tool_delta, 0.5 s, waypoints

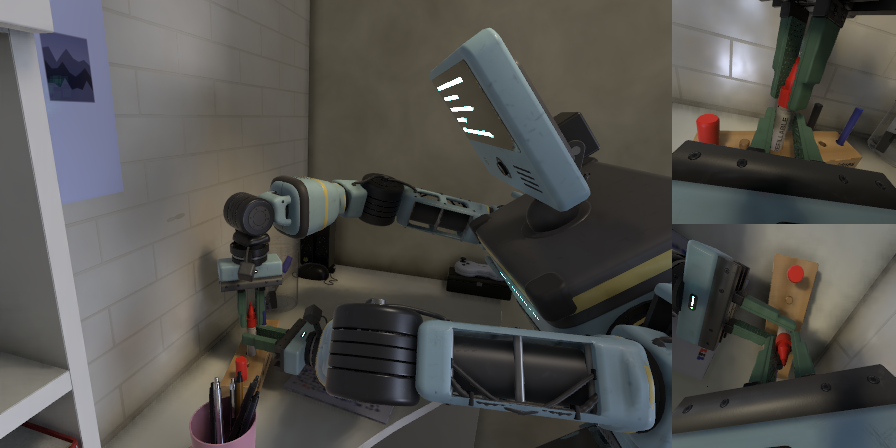R -151 385 673, -1 100 0, -93 -1 -37, 19. L -148 421 674, -95 0 32, 32 0 95, 23. Base. Camera 496, 1 27 96, 100 -3 0

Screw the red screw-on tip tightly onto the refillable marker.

R500499503501500520481 L500500500500500500490
